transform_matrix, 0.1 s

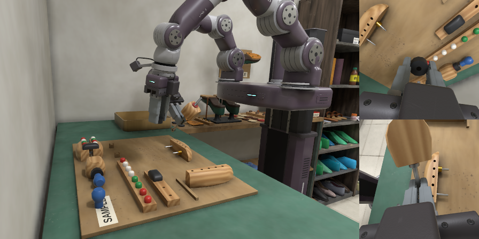R 396 -33 125, -18 69 -71, 97 25 0, 7. L 544 117 173, 5 -17 -98, 82 57 -5, 31. Base. Camera 778 733 298, -43 -88 -19, -90 44 3
right matrix: -0.180 0.968 -0.176 0.396 0.682 0.252 0.686 -0.033 0.709 0.003 -0.705 0.125; gripper: 0.007
left matrix: -0.567 0.822 0.054 0.544 0.806 0.567 -0.173 0.117 -0.173 -0.055 -0.983 0.173; gripper: 0.031
base: 0.000 0.000 0.000

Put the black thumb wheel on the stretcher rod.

right matrix: -0.180 0.968 -0.176 0.395 0.681 0.251 0.688 -0.034 0.710 0.004 -0.704 0.125; gripper: 0.000
left matrix: -0.800 0.596 0.071 0.519 0.561 0.785 -0.262 0.126 -0.212 -0.170 -0.962 0.193; gripper: 0.000
